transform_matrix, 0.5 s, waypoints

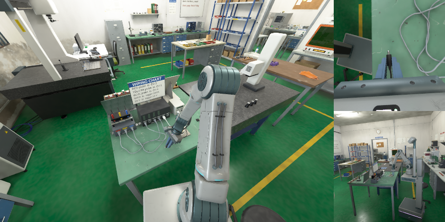R 414 54 67, -15 40 -90, 94 35 0, 12. Base. Head -10 42. Camera 6 136 748, 73 -13 -67, -17 -98 0
matrix: -0.317 0.937 -0.147 0.414 0.846 0.349 0.403 0.054 0.429 0.003 -0.903 0.067; gripper: 0.012
base: 0.000 0.000 0.000
head: -0.174 0.733

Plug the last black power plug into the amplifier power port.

matrix: 0.215 0.971 0.104 0.492 0.877 -0.239 0.417 -0.063 0.430 0.001 -0.903 0.139; gripper: 0.000
